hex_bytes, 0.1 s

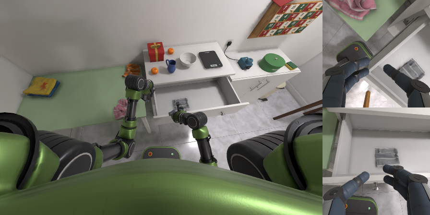R 107 675 302, 2 76 64, 97 -17 16, 26, tips 0 -22 146, 12 21 146, -12 21 146. L -86 652 392, -1 100 -2, 65 2 76, 26, tips 0 22 145, 12 -21 147, -12 -21 147. Base. Head 0 64. Camera 1683, 0 90 43, 100 0 0

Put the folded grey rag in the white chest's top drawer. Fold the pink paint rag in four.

8587D982E7FD7758A2CB480080080080080080080080080080F7D981B7F57FD7D4CA2800800800800800800800800800800800800800800
